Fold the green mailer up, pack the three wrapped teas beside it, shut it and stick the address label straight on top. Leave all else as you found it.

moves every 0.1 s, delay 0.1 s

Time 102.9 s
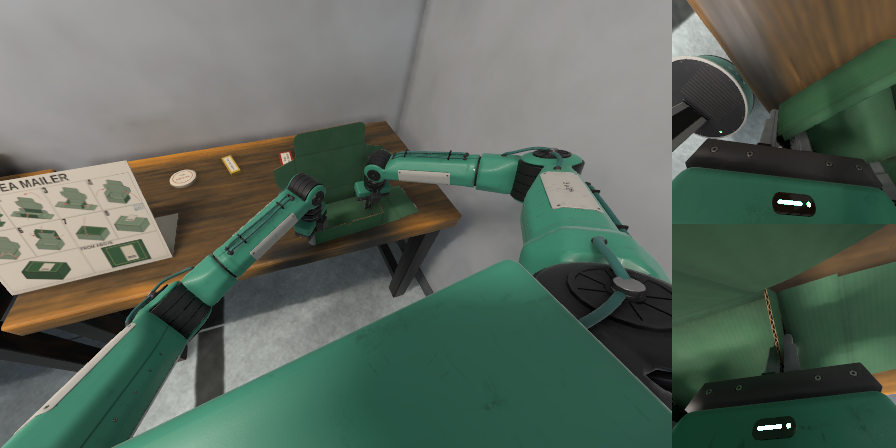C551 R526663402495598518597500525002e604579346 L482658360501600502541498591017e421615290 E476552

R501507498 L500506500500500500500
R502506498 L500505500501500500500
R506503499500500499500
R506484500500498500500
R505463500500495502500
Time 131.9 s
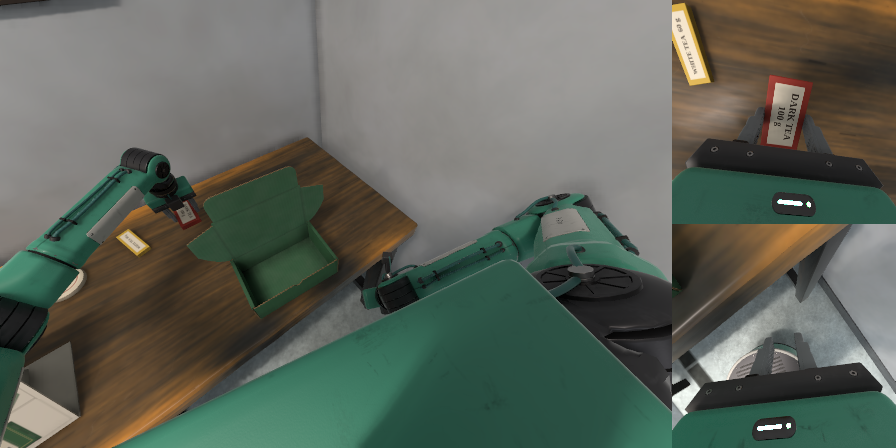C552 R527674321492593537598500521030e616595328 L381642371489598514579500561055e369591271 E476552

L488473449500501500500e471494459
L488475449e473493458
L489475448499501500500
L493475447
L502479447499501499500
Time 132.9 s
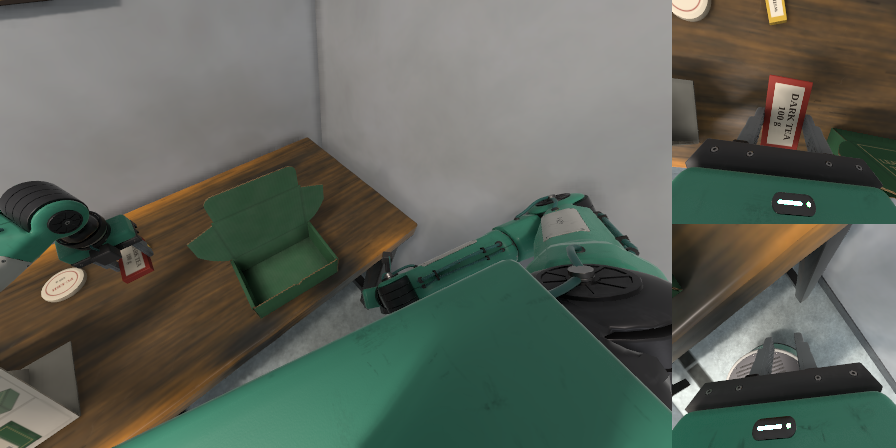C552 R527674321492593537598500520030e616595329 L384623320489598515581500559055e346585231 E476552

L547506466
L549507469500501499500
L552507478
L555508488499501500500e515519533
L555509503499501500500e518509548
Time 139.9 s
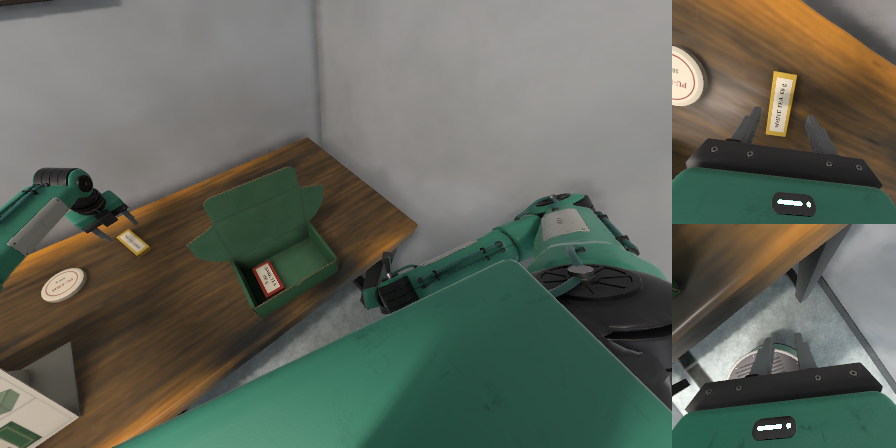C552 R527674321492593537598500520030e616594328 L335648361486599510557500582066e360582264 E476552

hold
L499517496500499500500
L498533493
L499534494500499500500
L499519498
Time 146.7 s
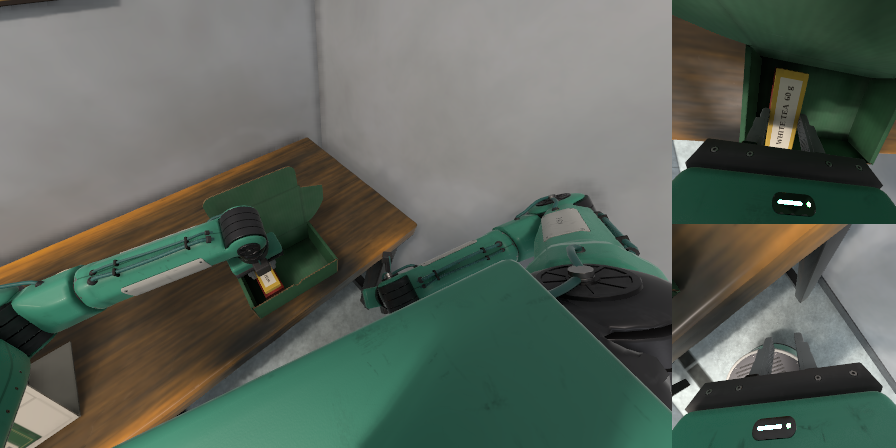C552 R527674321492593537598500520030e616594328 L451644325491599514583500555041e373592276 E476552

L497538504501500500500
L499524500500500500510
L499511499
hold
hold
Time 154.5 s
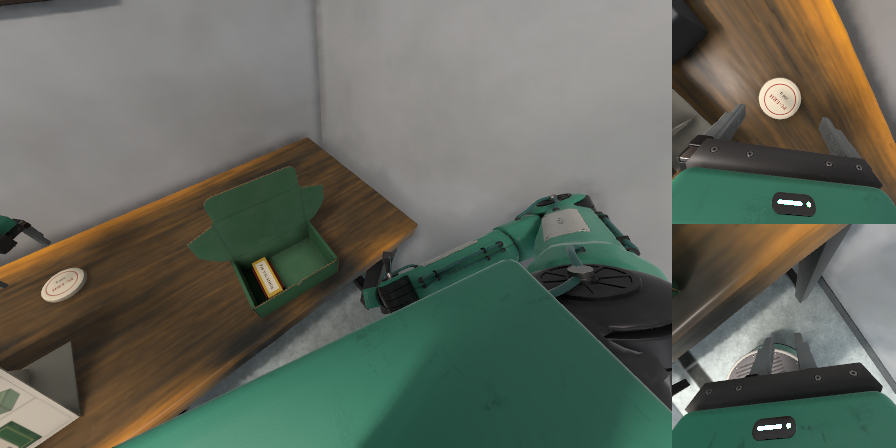C552 R528674321493593537598500520030e617594328 L303633325483599502513500599110e346541245 E476552

L501498499
hold
L500499499
hold
hold
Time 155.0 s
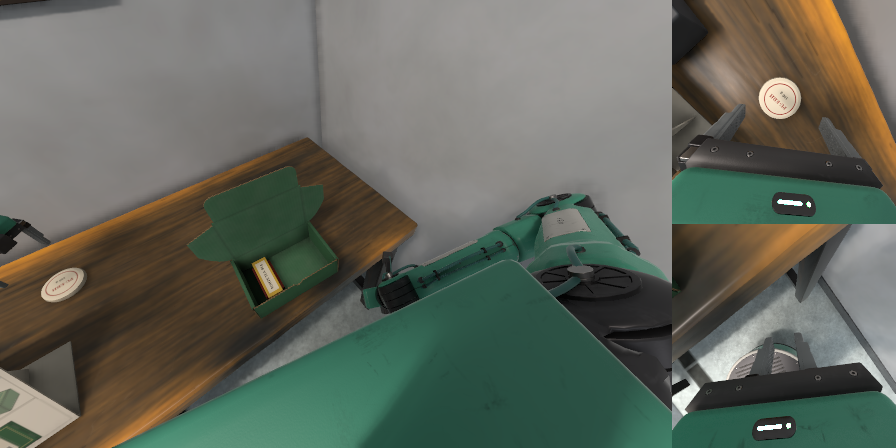C552 R528674321493593537598500520030e617594328 L303633325483599502513500599110e347537247 E476552

L501509499
L500523498e497524502
L499534497e496534501
L498536495e496537499
L500535497500499501500e498535501
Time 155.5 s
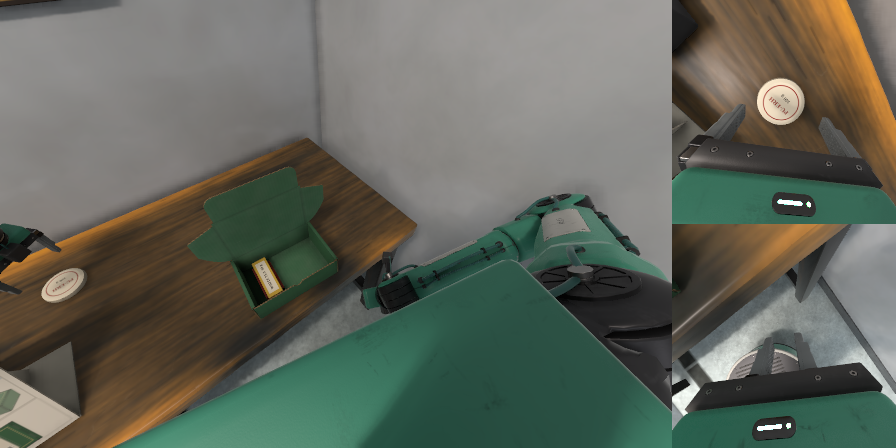C552 R528674321492593537598500520030e617595328 L303644324483599502513500599110e346545247 E476552

L500534497e501535501
L500528498e502529502
L500518498e502519502
L501512499
L501510499
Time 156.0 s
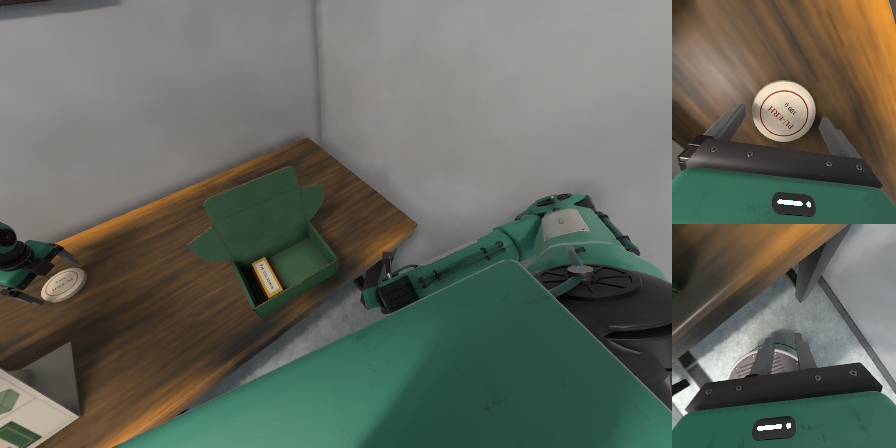C552 R528674321493593537598500520030e617594328 L303658324483598502512500599110e346559247 E476552

L501511499
L501510500
L501507500
hold
L501499499
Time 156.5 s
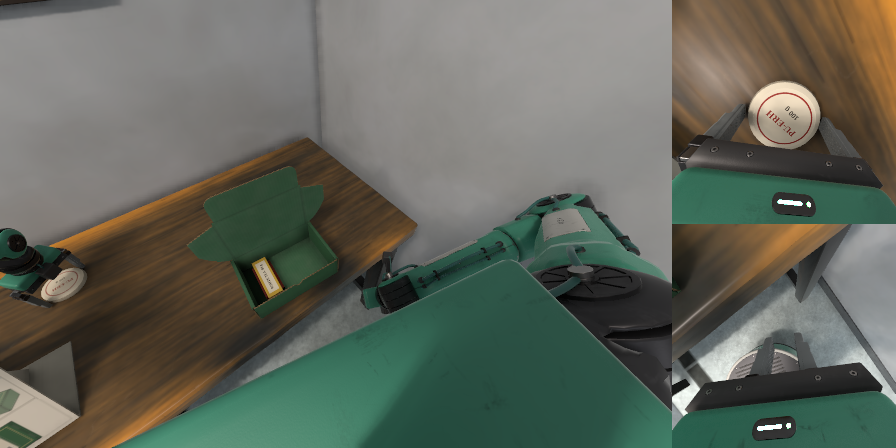C552 R528674321493593537598500520030e617594328 L303664324483598502512500599110e347563248 E476552

L501498499501500500484
hold
L501499499500500500500
hold
hold
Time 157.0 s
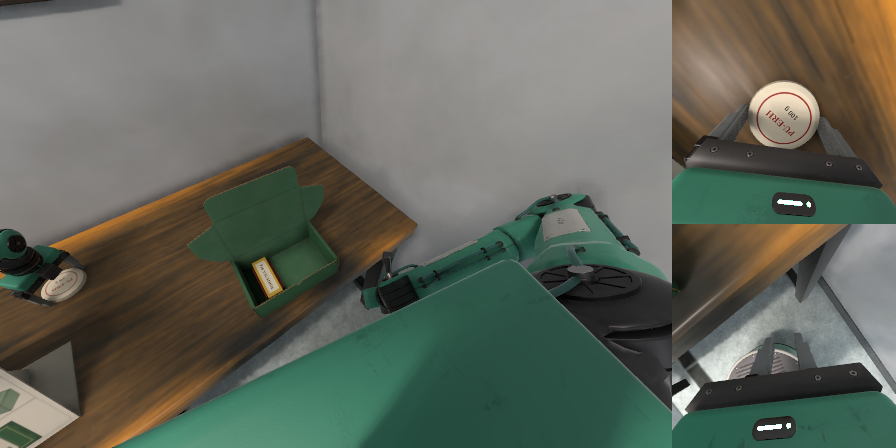C552 R528674321493593537598500520030e617594328 L303664324483598502512500599102e347563248 E476552

L501499500500500500490
hold
hold
hold
L503480501
L505460502
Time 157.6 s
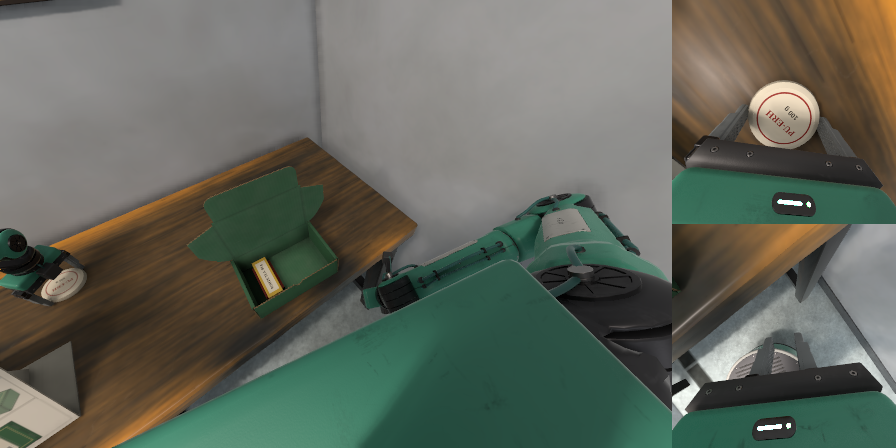C552 R528674321493593537598500520030e616594328 L303663324483598502512500599101e347563249 E476552

L506448503e495472490
L507450503e496474492
L507451504e498477496
L510454502500501500500e498477494
L526468495500505500500e496480485
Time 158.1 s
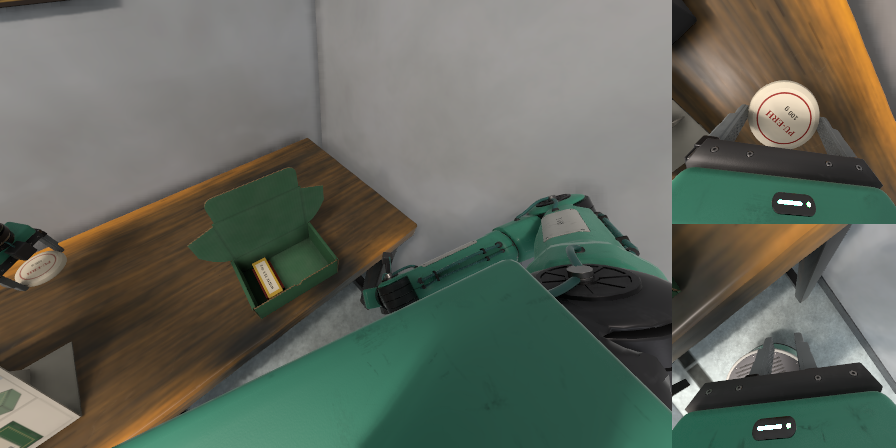C552 R528675321493593537598500520030e616595328 L306640326482598502512500599101e344552243 E476552

L544483488500510500500
L554491483500513500500
L556492483500513500500
L556493483499513500500
L555493484499513500500e498493484
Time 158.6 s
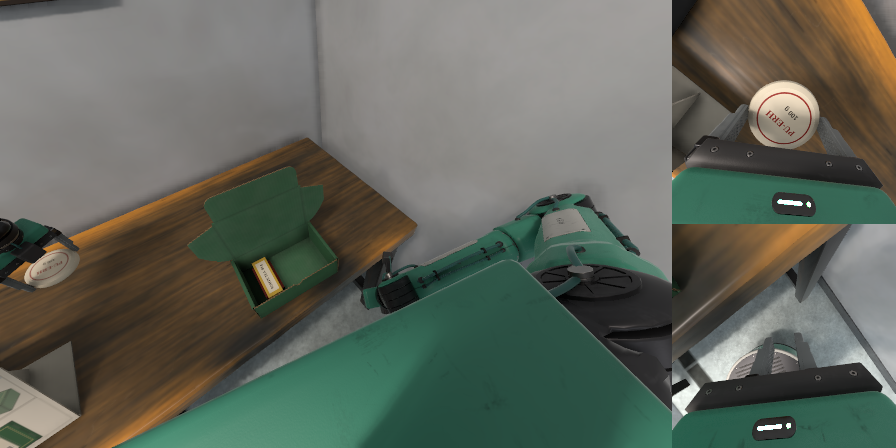C552 R528674321493593537598500520030e617594328 L329631320483598506530500595101e342543231 E476552

L555494484500513499500e499493488
L556493484500513499500
L556493483500513500500
L555493483499513500500
L555494484499513500500e501495503
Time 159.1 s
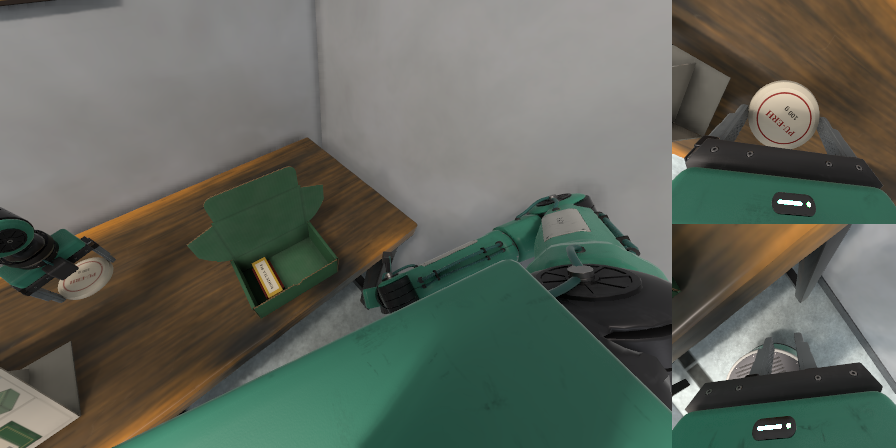C552 R527674321492593537598500520030e616594328 L357628312484598509551500586101e341540223 E476552

L556493484500513500500e502493506
L556493484500513500500
L555493483500513499500
L554493484500513499500
L555494484499513500500e504493522
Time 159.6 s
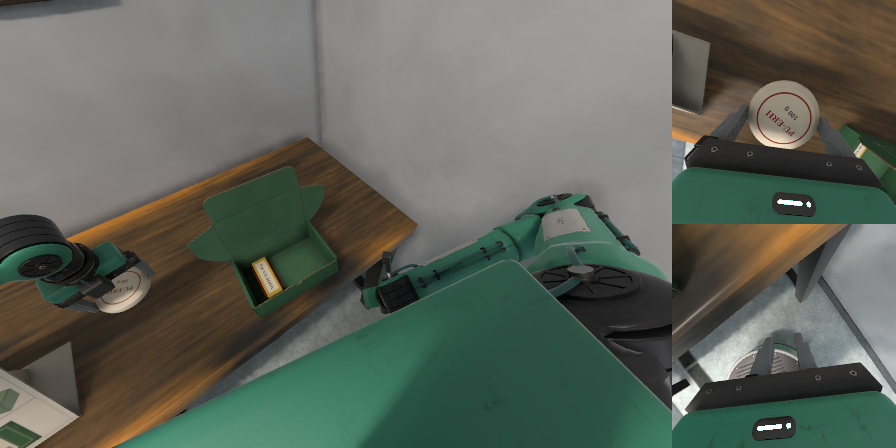C552 R527674321492593537598500520030e616594328 L386624304487598513570500572101e341538225 E476552

L556495487500513500500e508491532
L557496492500514500500
L557498499500514500500
L556501506499514500500e519496555
L553504516500514499500e527497559
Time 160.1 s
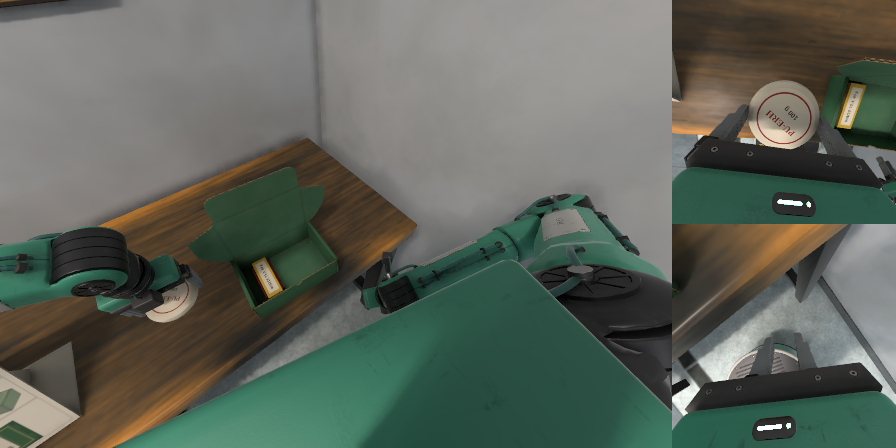C552 R527675322493593537598500520030e616595328 L415623300490598515585501553101e346535243 E476552

L551507523500514499500e531500559
L549508527500513499500e533505556
L548509528500513500500e534507552
L547509529501513500500e537508548
L547509529501513499500e537509543
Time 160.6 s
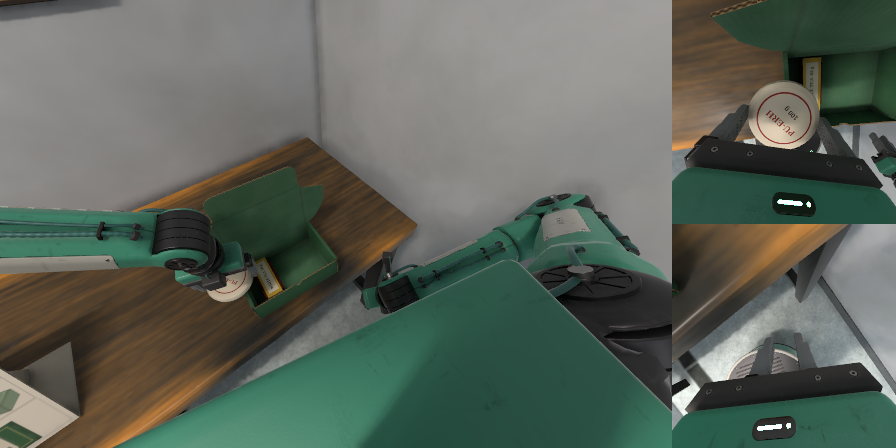C552 R527674321492593537598500520030e616594328 L440627313494599516595501530101e362535272 E476552

L547508529500513499500e537511539
L547509529500513500500e540511537
L546509530501513500500e540512533
L545508529501512499500e540513529
L539507524501510499500e535510523
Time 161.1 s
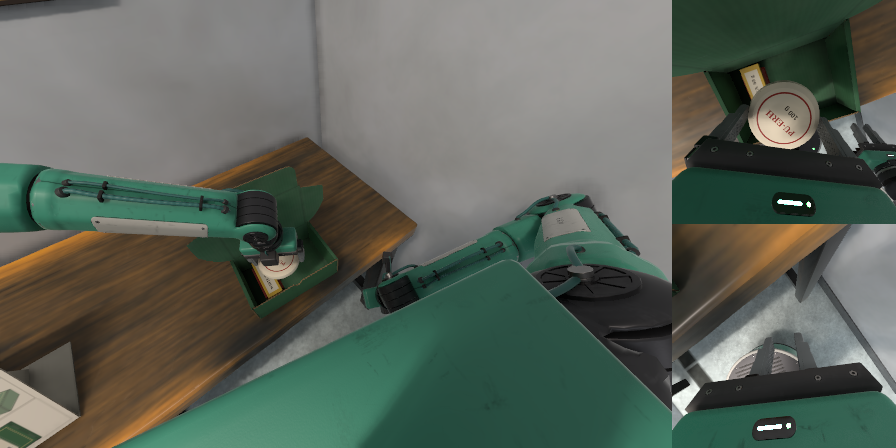C552 R527674321492593537598500520030e616594328 L465633328498599517600501507101e382540293 E476552

L529505518501508500500
L515502510501505500500
L505500503
hold
hold
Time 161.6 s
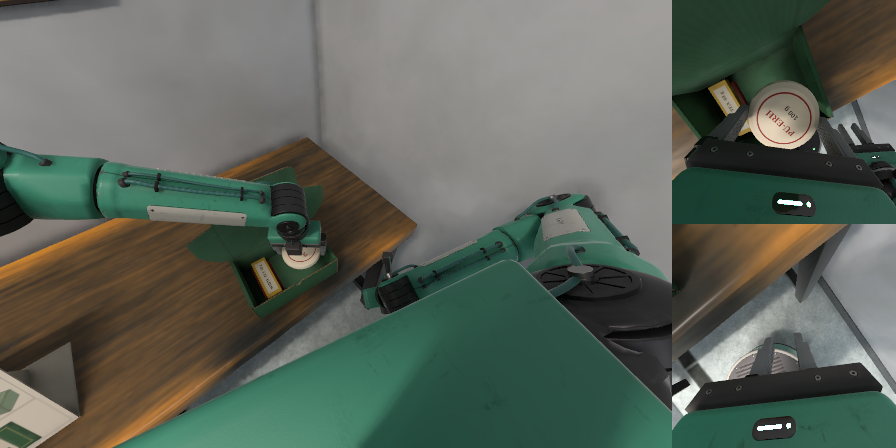C552 R527674321492593537598500520030e616595328 L476635335500598518600500498101e394543300 E476552

hold
hold
L498499499
L497499499
hold
hold
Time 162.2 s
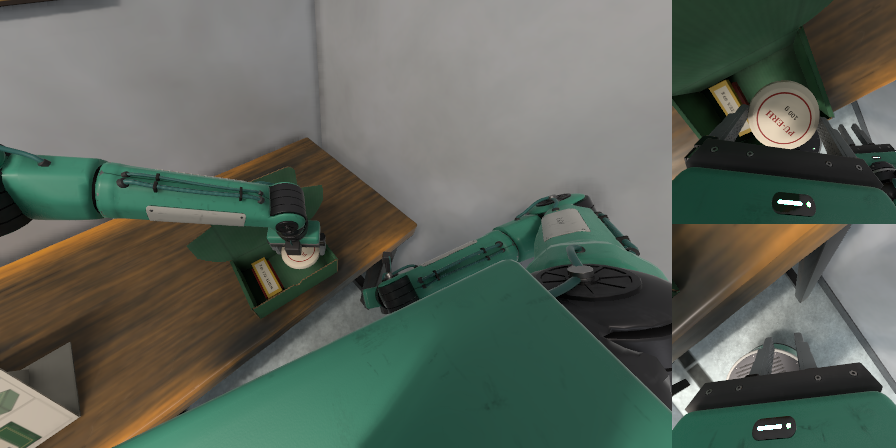C552 R527674321492593537598500520030e616594328 L475635335500598518600500498101e393543300 E476552

hold
L494512506
L489526513499501499500
L489536511
L493538505500500500500e503523503
L498538501e508523504
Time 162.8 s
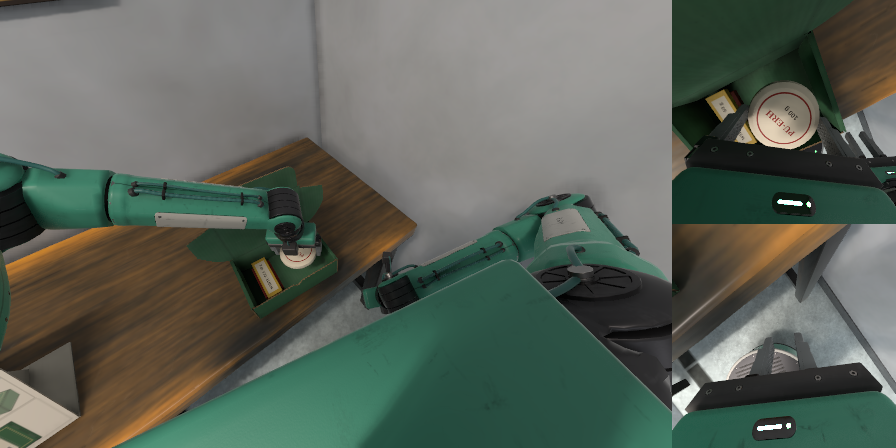C552 R527674321492593537598500520030e616594328 L472644339501599516600500497101e392550300 E476552

L499537500e507524503
L499531500e504522501
L499522500501500500510e504515501
L499511499
hold
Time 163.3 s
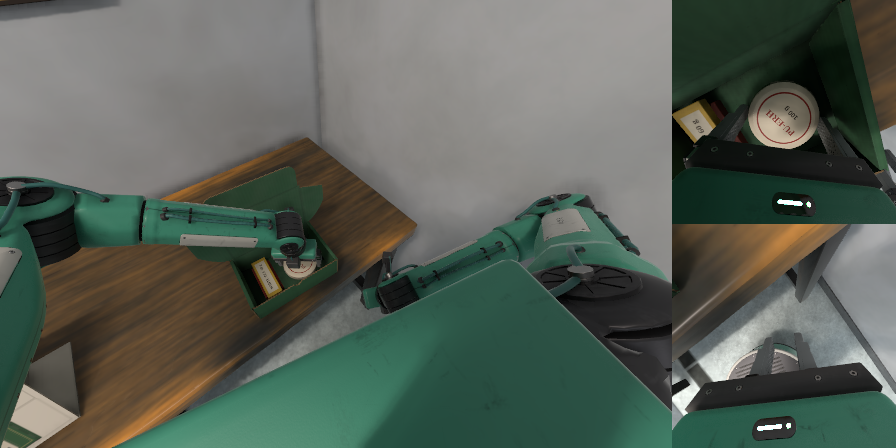C552 R527674321492593537598500520030e616594328 L471662340500599517600500497110e396561301 E476552

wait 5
R499499499
hold
hold
hold
L500476498
L501454497
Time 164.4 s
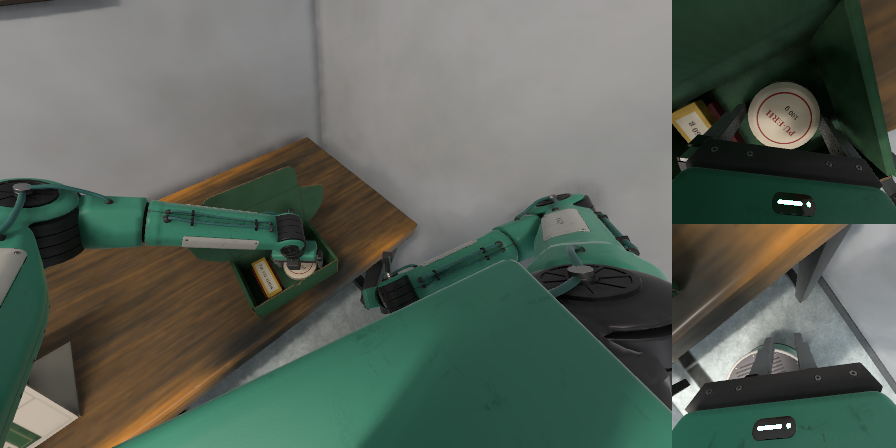C552 R527674321492593537598500520030e616594328 L471663340500598517600500497110e396561301 E476552

L501441497e491463496
R499499498 L501444496500501500460e491464495
L500454498502506499460e492470494
L499467499504510499460
L499483498503508500460
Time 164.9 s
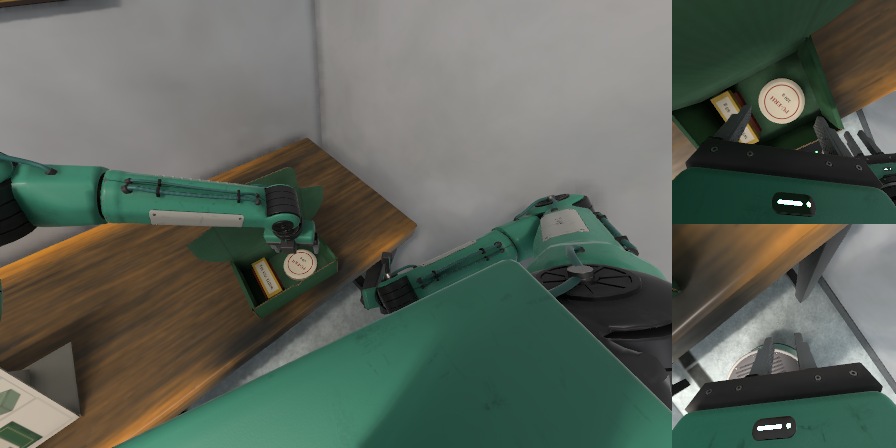C552 R527675321492593537598500520030e615595328 L472638339501598519600500494083e391546299 E476552

L500493499502503500471
hold
L500500499500500500500
hold
hold
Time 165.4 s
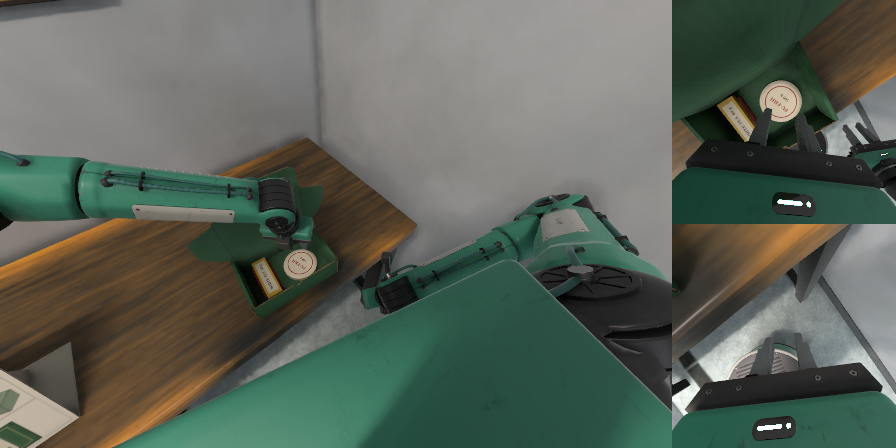C552 R527674321492593537598500520030e615595328 L472634339503598521599500487036e390542298 E476552

B496501503
B485505512
B470511524
B457515534
B449517539
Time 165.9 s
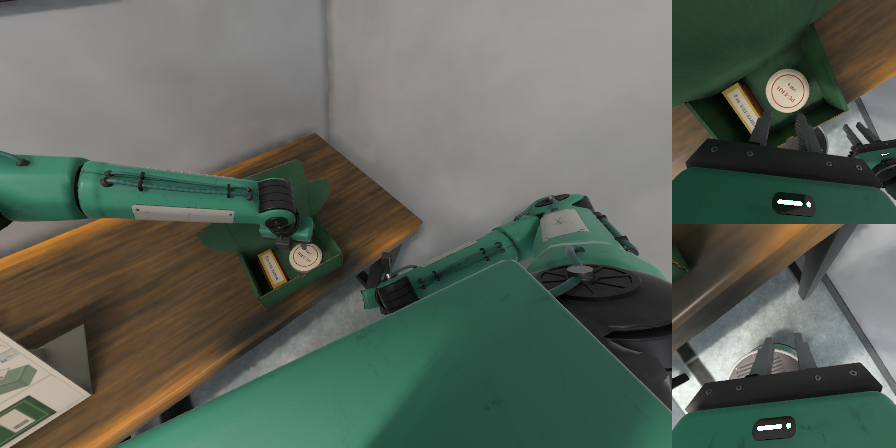C552 R527674320492593536598500521030e616595327 L472634338503598521599500487036e390542299 E476552

B447517540
B453516537
B465512528
B481507516
hold
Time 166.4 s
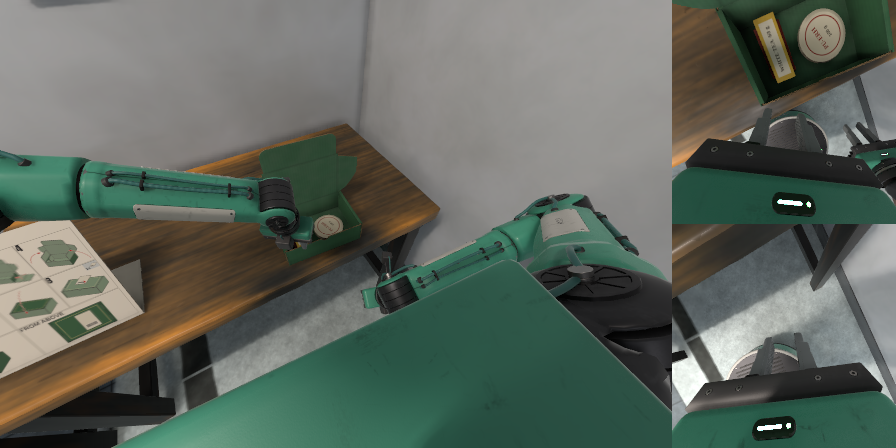C551 R527674322493593537598500520030e616595330 L472633340503598522599500487036e390543302 E476552

hold
hold
hold
hold
hold
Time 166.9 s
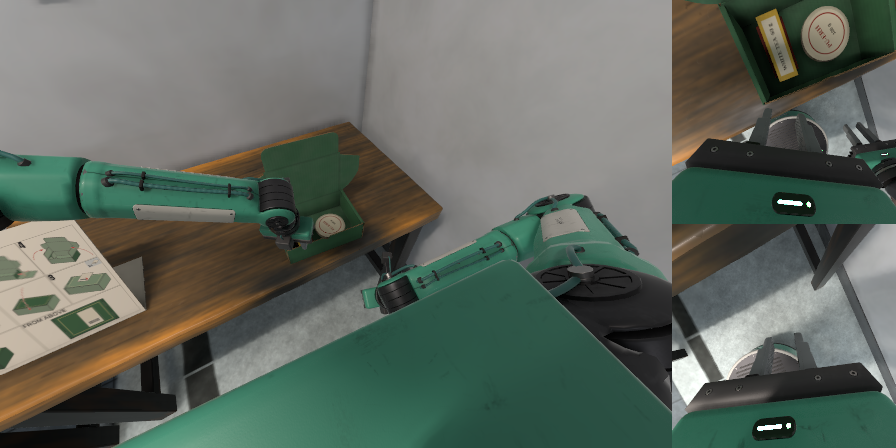C552 R527674321492593537598500520030e615595328 L472634339503598521599500487036e390542298 E476552

hold
R500498501500499500505 L499498500500501500500
R502492510501496500500 L495488502502504499500
R505484521502492501500 L490476506504508498500
R508477532502488502500 L484464510505513497500
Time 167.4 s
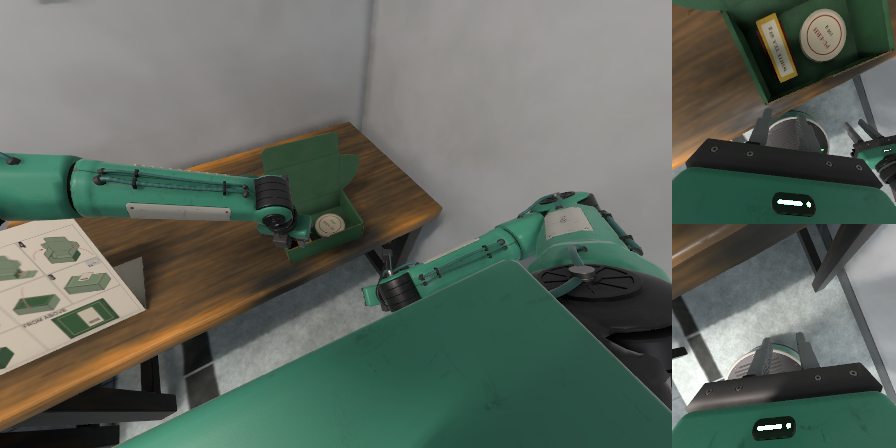C552 R527672324491592537597500524035e616593328 L471631340505597523599499483036e389541297 E476552

R510473539502485502500 L481457512506516497500e475481479
R510470543503483502500 L480454514507517497500e474478476
R510469545503483502500 L480453514507517497500
R510470544503483502500 L481454514507517496500
R510470544503483502500 L480455515507517496500
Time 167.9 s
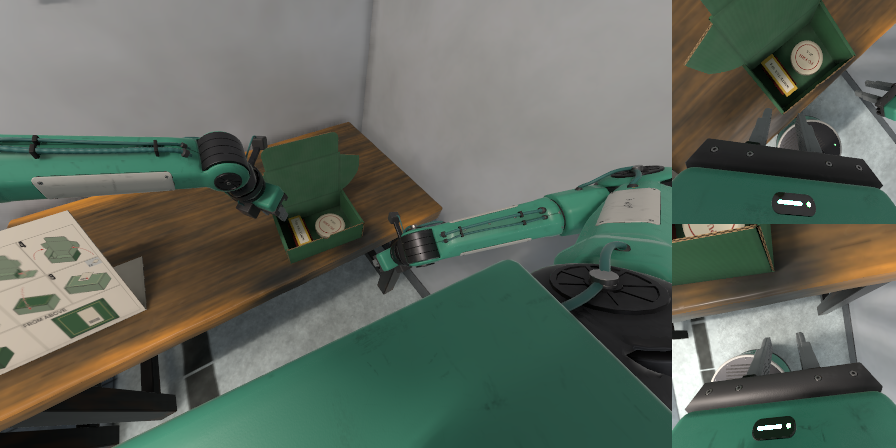C552 R533658346477590536586501550035e630573323 L461609347518594530590498456036e376532286 E476552

R510470544503483502500 L478462515507517496500
R510469544503483502500 L477471516507517496500e481506482
R510470544503483503500 L476484517506517496500e483512485
R510470545503483503500 L475494519506517495500
R511470544502483502500 L473508520506518495500
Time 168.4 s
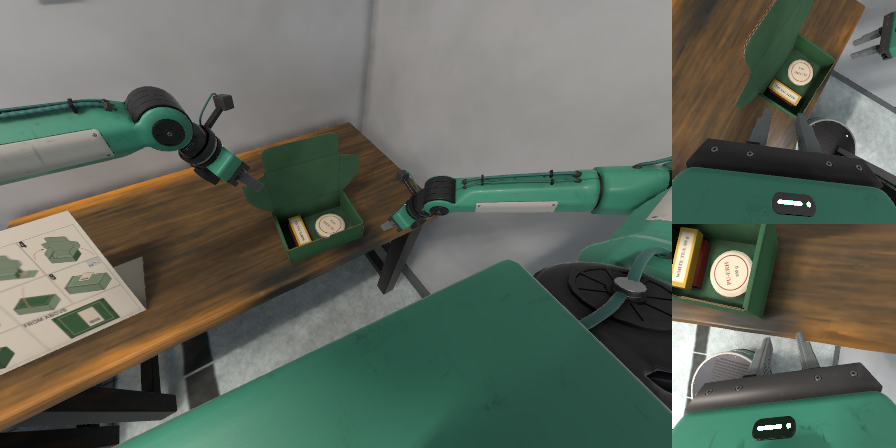C552 R538643369463588531567502574035e637561316 L450594357534588533572498430036e365533275 E476552

R510469544502483502500 L471518521505518494500
R510470543502483503500 L470527522505517494500
R510470543502482504500 L471531522505516494500
R510470543502482503500 L476529518504514495500
R510470543502483503500e485500521 L481522514503511496500e504526504
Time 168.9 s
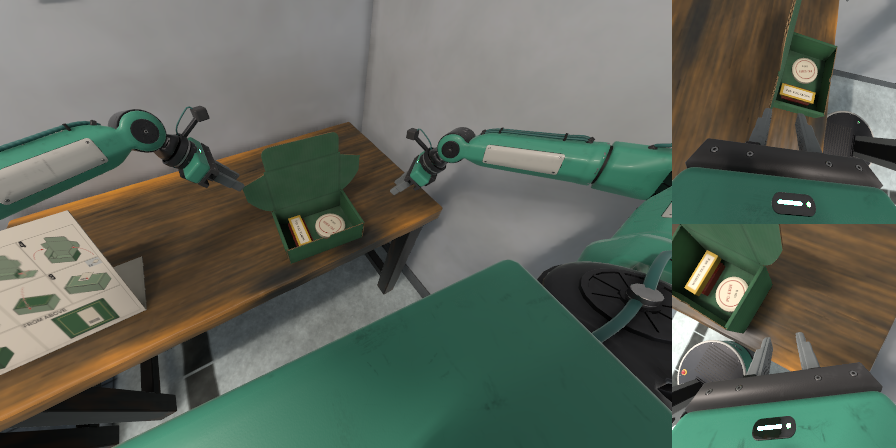C552 R544628393451585520541502591035e637558316 L435606368552581526547498412036e360552272 E476552

R510471542501483503500 L489511507503507498500e504514504
R510469543501483503500 Le502505502
R507470541502482503500 L500499498501500500500
R504472539502482503500
R495479530501482503500
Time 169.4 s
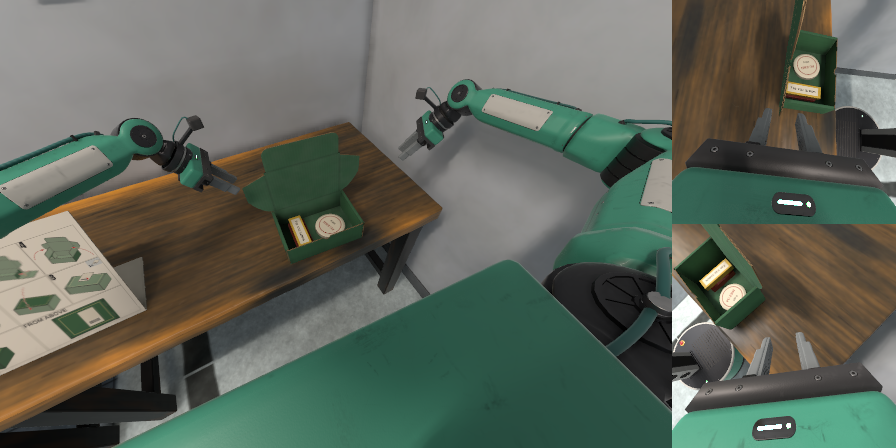C552 R549614415442581505511502599035e628559328 L432611371557579524540499408036e361560273 E476552

R484485519501482503500
R469496501501482503500
R458504486500482503500
R452510477500483503500e476508517
R452510477500484503500e476505516
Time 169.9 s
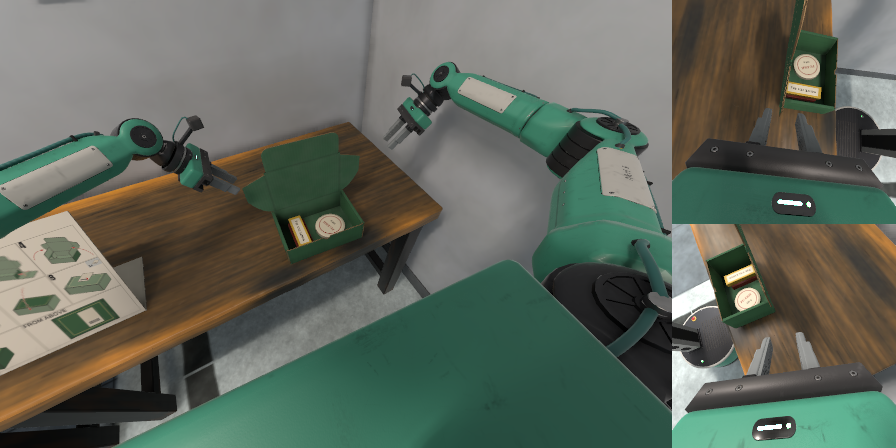C552 R536611418439578485478502598035e613562341 L432611371557579524540499408036e361560273 E476552

R458508481499486502500e476505514
R467506485499489502500
R482503491500494501500
R494500495
hold
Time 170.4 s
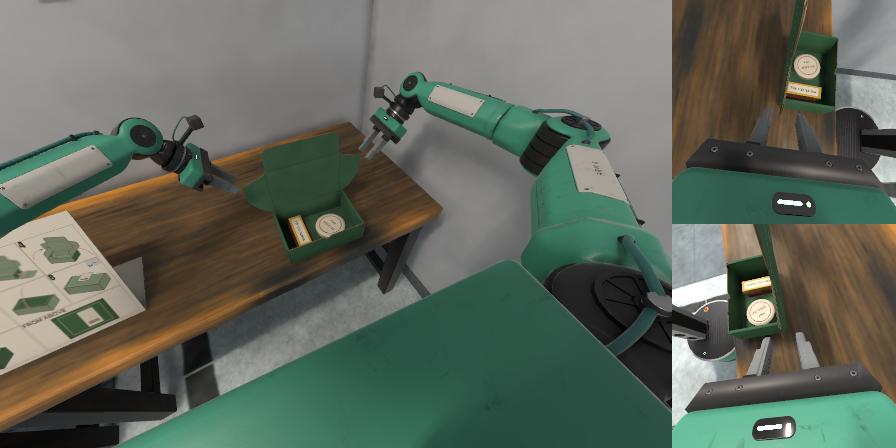C552 R520614411440576473460501592035e604564347 L432611371557579524540499408036e361559273 E476552

R500498498500500500500
L499499499
hold
hold
R499498498 L499499498
hold
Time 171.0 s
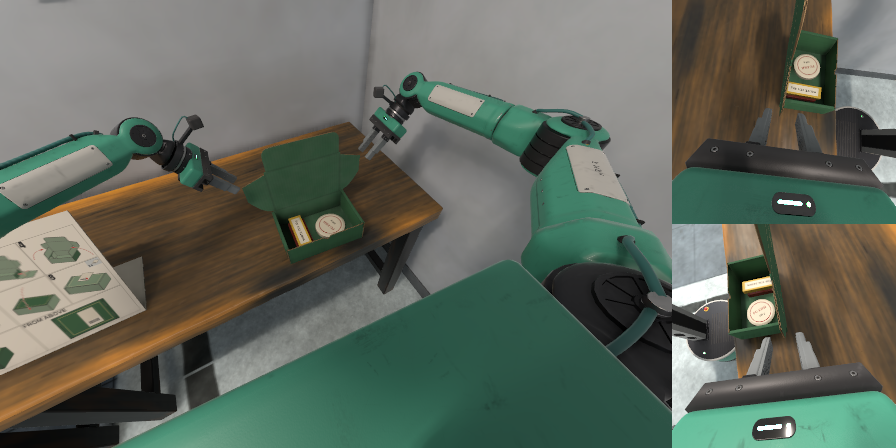C552 R520614411440576473460501592035e604564347 L432611371557579524540499408036e361559273 E476552

hold
hold
R493507495500500500488 L505508502500500500488
R487515492500499500500 L511516505500501500500
R484521490 L515522506
R486519492 L513520506e511509511
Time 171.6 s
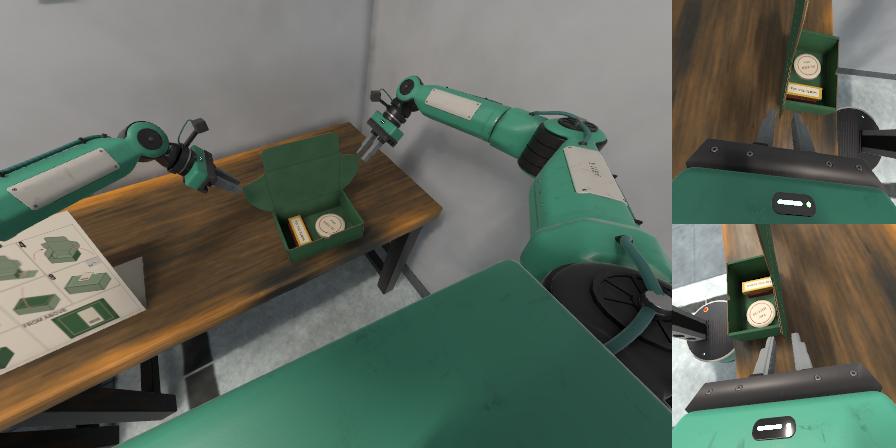C552 R517617410440575472459501591023e603566348 L434614372557579524539499408024e362561275 E476552

R491511493 L508512502500500500500
hold
hold
R499498499500500500476 L500499498500500500476
hold
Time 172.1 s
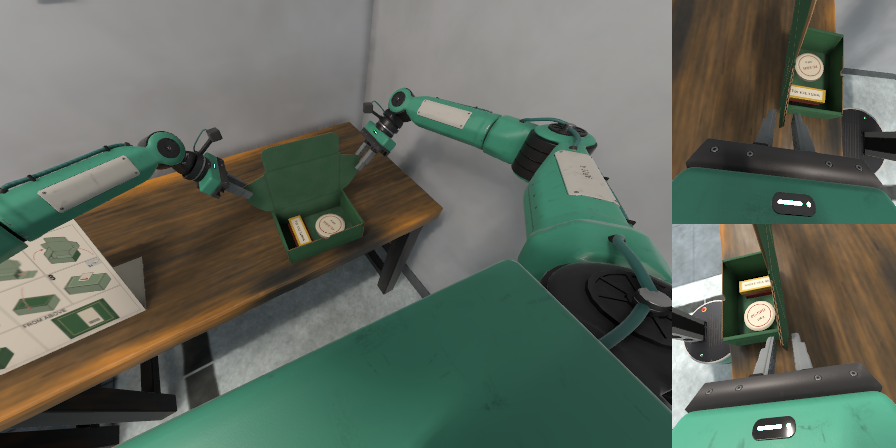C552 R513623407441575472459501591023e602568347 L438619373557579523539499408024e365564277 E476552

hold
hold
R500498497500501500500 L500499498500499500500
R501498494501508500500 L501499495500492500500
R502498491501515500500 L503499492500485500500
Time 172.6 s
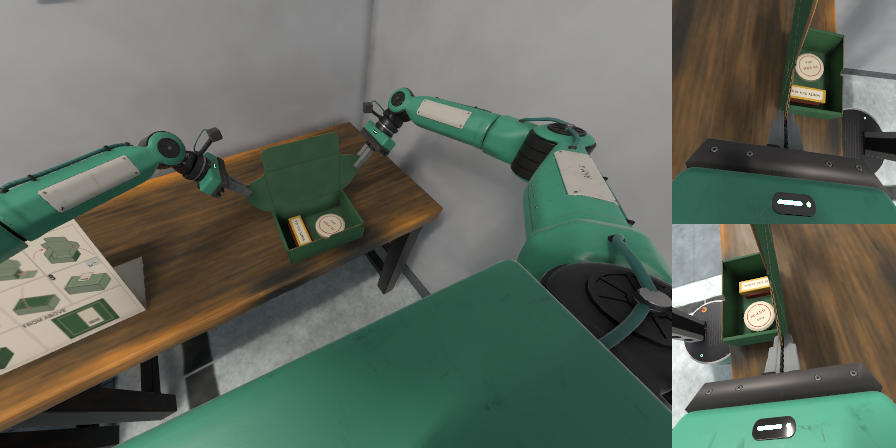C552 R513623407440575472459501591002e602568347 L438620374557579524540499408002e365563277 E476552

R502499488501519500500 L505499490501481500500
R502499488500520500500 L505500491501480500500
R501499489500520500500 L506500492500480500500e497478498
R500499489500520500500e517492488 L506500493499480500500e500478503
R499499489500520500500e515490489 L506500493499480500500
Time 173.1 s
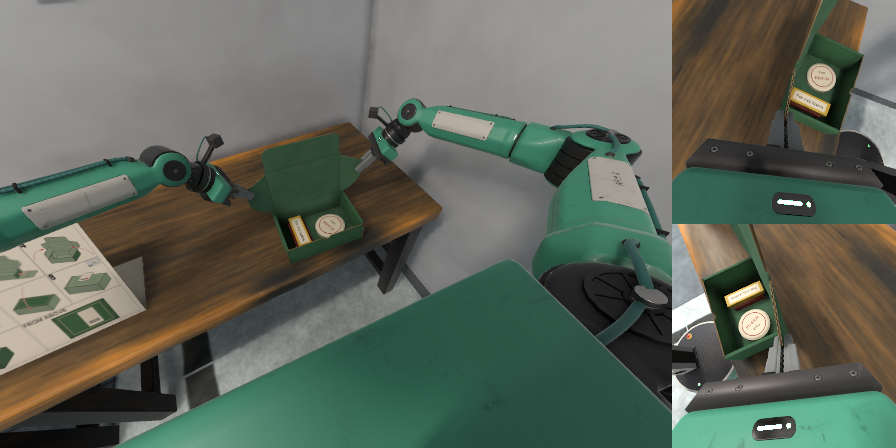C552 R514622403435575494490500600002e615566339 L440619370546578541567500425002e361556273 E476552

R498499489500519500500 L507500493499480500500
R498500488500519500500 L507501493500480501500
R498500488500520500500 L508501493500480501500
R497500488500520500500 L508501493500480500500
R497501488501519501500 L508501494501480500500
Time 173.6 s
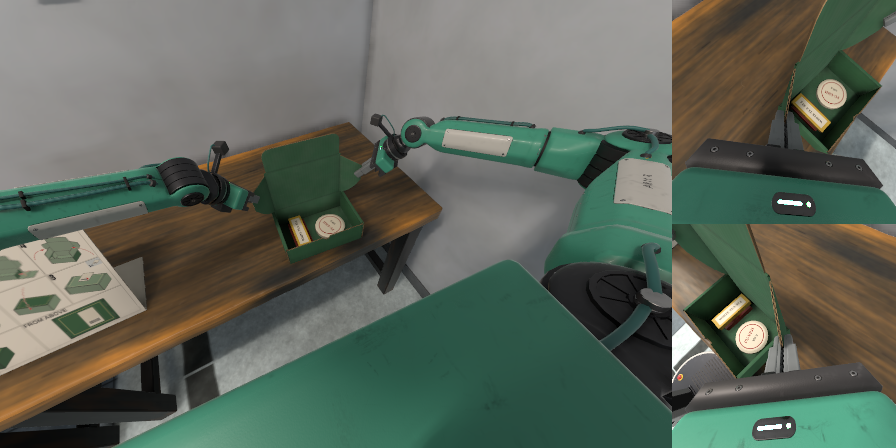C552 R514623398436575519527499596002e623562333 L443620367528578556589501454002e362550275 E476552

R496501488501519501500 L508501495501480500500
R496502488501519501500 L509502495502480500500
R496502489501519502500 L509502496502480500500
R495503489501519502500 L509502496503480500500
R495503489501519502500 L509503496503480500500
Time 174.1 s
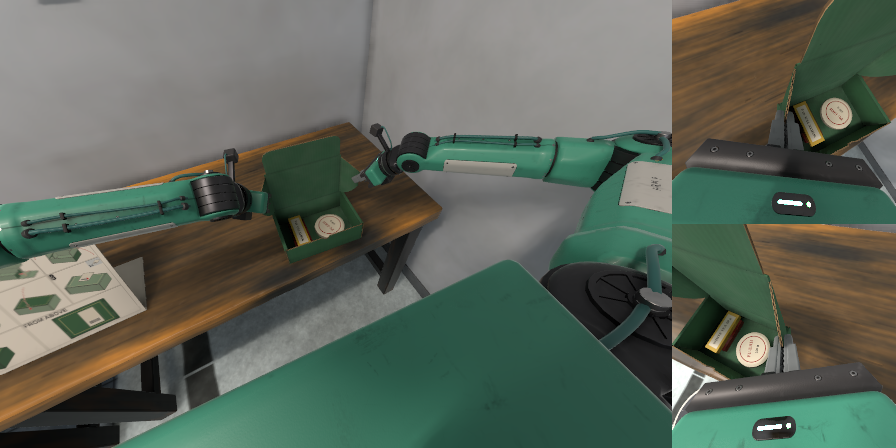C552 R512623393445572542558497581002e625563330 L448620365506575565599503488002e368557281 E476552

R494503489502519503500 L509503496503480500500e522512519
R494504490502519503500 L509503497504480500500e525512520
R494504490502519504500 L509504497505480500500e525513519
R494505490503518504500 L509505496506481500500e527515518
R495506490505518505500 L508506495507482500500e527516516
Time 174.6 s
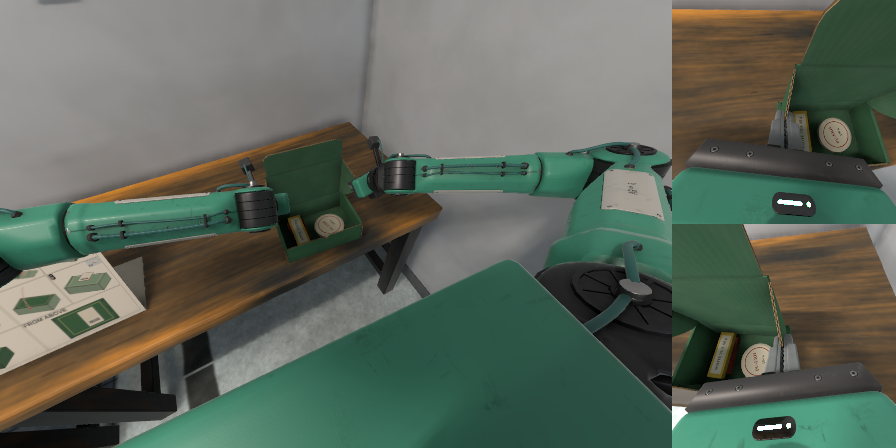C552 R509624388459565563583498556002e622569333 L454621363482570569597502523002e379563291 E476552

R496508490507515507500 L508508493510484501500
R498511489510512508500 L508510491513487503500
R502513489513507508500e496521496 L507512488515493505500
R504514490515503507500e500519493 L505514487515497506500
R505513491514501506500e501516492 L503513488514499506500
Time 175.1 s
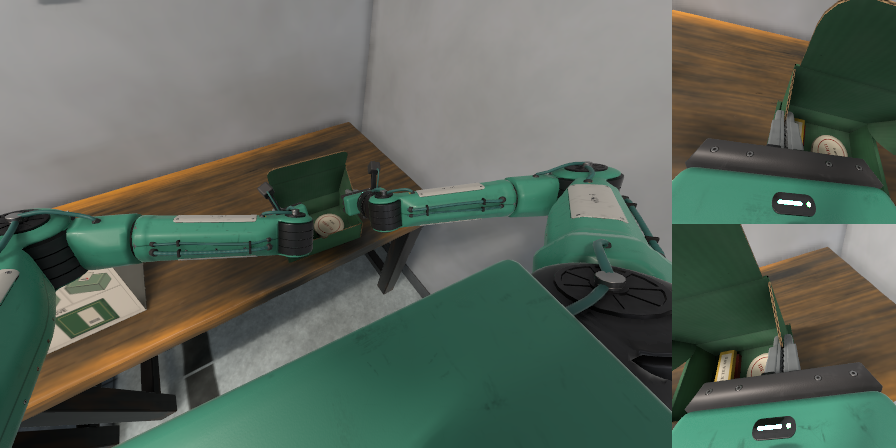C552 R508628383468547582593502535002e617581334 L458625360462552577589498546002e392572297 E476552

R504511493511501505500 L502511490511499505500
R502507496 L501506494506499503500
R501503498
R501501499499501500500
hold
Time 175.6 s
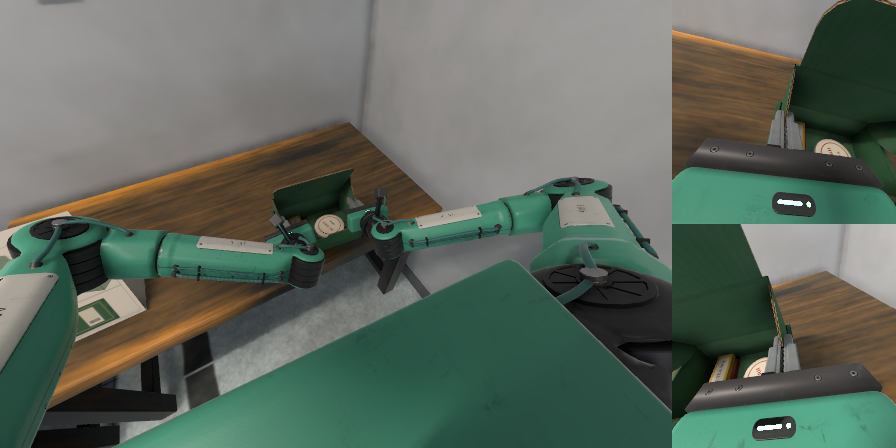C552 R509632381465530589593504536002e617587331 L460630357459536584589496545002e396577298 E476552

hold
L499500499499499500514
hold
hold
L500499499500500499500
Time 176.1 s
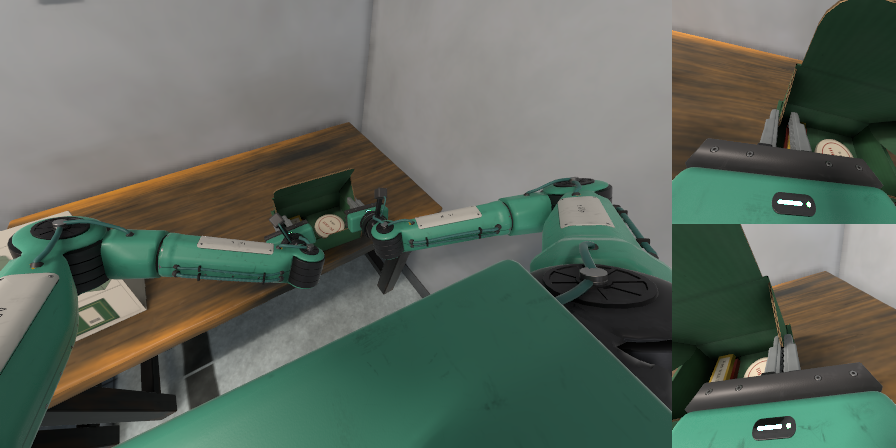C552 R509632381465530589593504536002e617587331 L460630357458536583589497546016e396577298 E476552

hold
hold
L500497498499500500500
L501489495493502498500
L501481492487505495500e483481496
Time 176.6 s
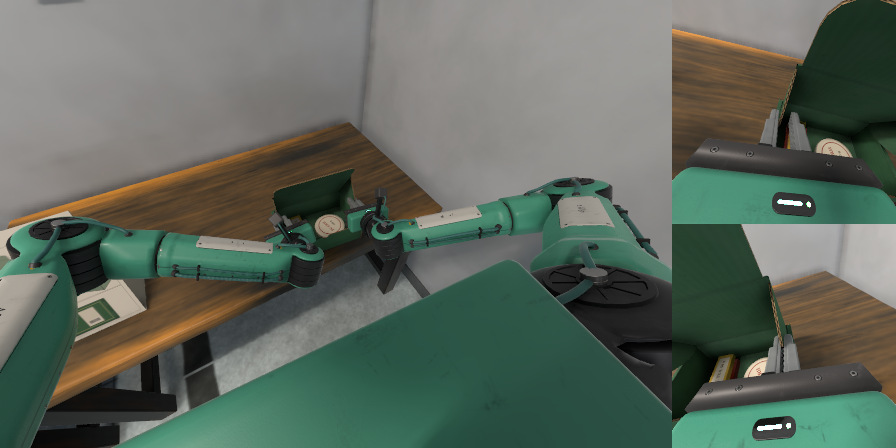C552 R509632381465530589593504535002e617587331 L460629356459538583589497546016e396577298 E476552

L500477490483507495500e478475494
L497479490482508498500e479475493
L493484490483509502500e480477492
L489489490485511505500e481477491
L486491490486512507500e483475491
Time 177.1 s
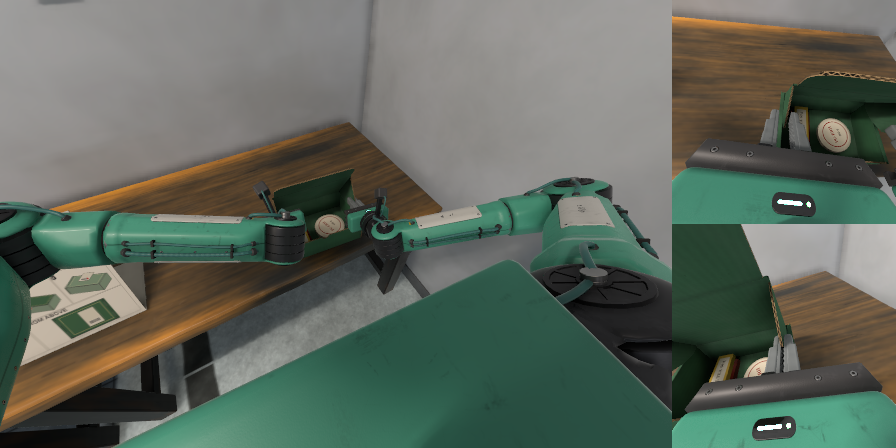C552 R509632381465530589593504536002e617587331 L458620352471562573594506533016e386566295 E476552

L486491491486512508514e484476491
L487491493487512508500e486479491
L488490496487512507500e487479492
L490487502487513506500e490476492
L492485507487514506500
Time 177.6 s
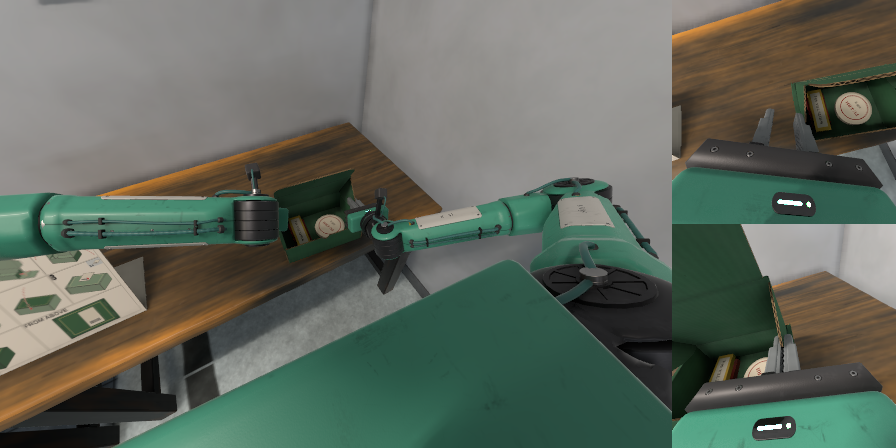C552 R509633381465530589593504536002e617587331 L452616349476575562597525507030e378554291 E476552

L493483512487514506500
L493482514487514505500
L494481515487514504500
L495481516487514505500
L497482516488515505500
